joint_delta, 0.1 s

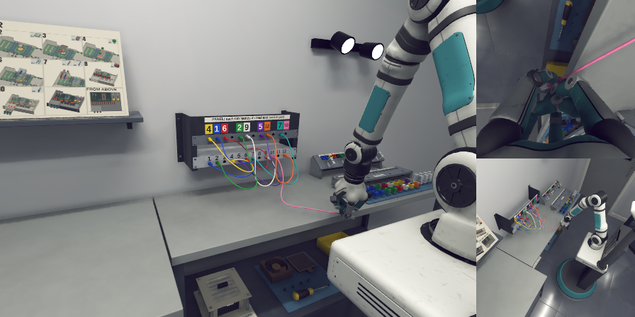R joints 20 22 134 -23 10 42, 458 -164 887, 21 -15 -97, 73 -63 26, 7, tips 0 -7 145, -14 4 114, 5 10 148, -9 13 151, 21 7 89. Torso joints 703. Base. Camera -106 509 1308, 88 -40 -27, -41 -91 2

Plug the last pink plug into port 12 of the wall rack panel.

R488506448561600472493t500513491i496502493m492487491r507489494l500499504 B500500500
